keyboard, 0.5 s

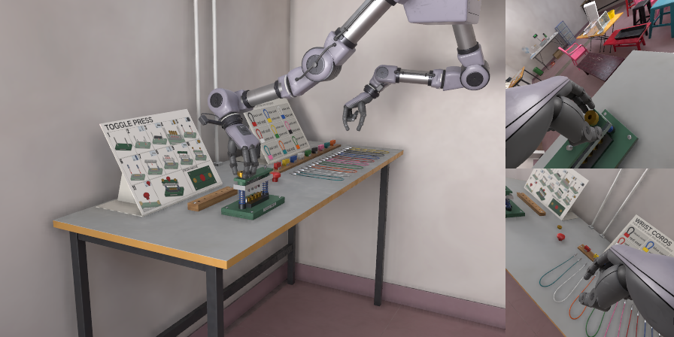R 381 313 2022, -4 99 -13, -97 0 25, 13, tips 15 27 125, 22 67 126, 5 43 74, -11 40 66, -27 38 59. L -35 365 1517, -1 100 0, -66 -1 75, 36, tips 16 -21 124, 23 -72 125, 5 -72 125, -11 -40 66, -27 -38 59. Base. Camera 496, 0 23 97, 100 0 0

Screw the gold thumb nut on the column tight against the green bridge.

R> x1 L> d1 q1 x2 thumb -1 -2 0 index 0 3 1 middle 0 2 0
